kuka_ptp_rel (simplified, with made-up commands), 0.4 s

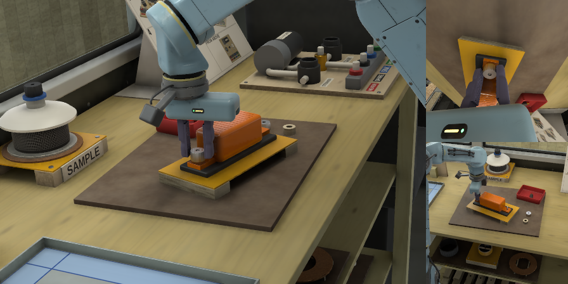R joints -23 30 -40 96 1 72 37, 564 -42 928, 0 0 -100, 99 16 0, 25. Torso joints 394. Camera 96 807 1331, 42 -83 -38, -90 -43 -6

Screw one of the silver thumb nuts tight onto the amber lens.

PTP_REL {A1 -6.40, A2 3.83, A3 -12.17, A4 0.19, A5 6.72, A6 2.97, A7 29.64}
GRIP(18.5)
SET_torso({t1 0.9})
